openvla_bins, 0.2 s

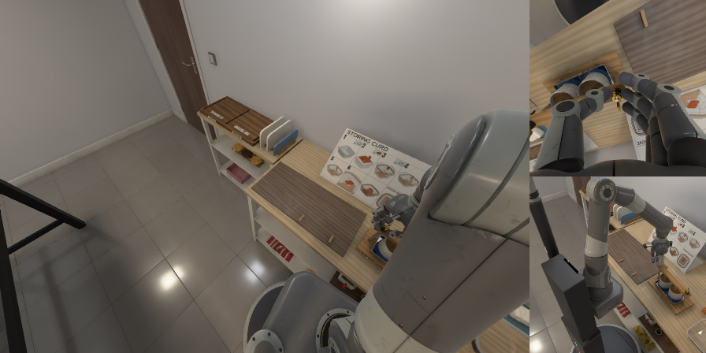R 459 189 665, 0 62 79, -34 -74 58, 15, tips 0 -23 175, 30 9 175, 0 16 178, -30 20 178. Base. Camera 836, 0 -61 -79

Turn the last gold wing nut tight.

128 128 128 128 128 128 32 128 130 128 128 131 129 128 127 128 128 128 128 128 128 128
